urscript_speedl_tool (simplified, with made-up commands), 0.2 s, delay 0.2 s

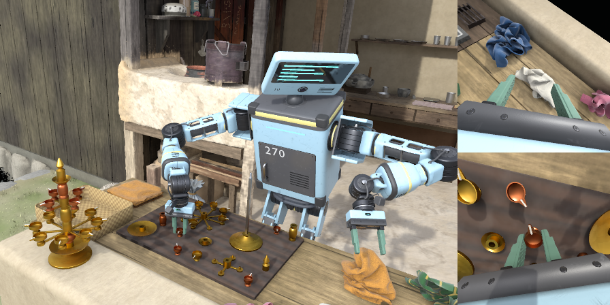R -160 827 1319, 0 100 0, -99 0 15, 30. L 464 656 976, 0 68 -73, -100 0 0, 68. Base. Camera 900, 2 34 94, 100 -5 0

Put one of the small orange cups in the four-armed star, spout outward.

right: speedl(in_tool([0.141, -0.190, -0.029, 0.00, 0.01, 0.26]), a=5)
right: rq_move(253)
left: speedl(in_tool([0.000, 0.000, 0.000, 0.00, 0.00, 0.00]), a=5)
left: rq_move(97)
set_base([0.000, 0.000, 0.00])
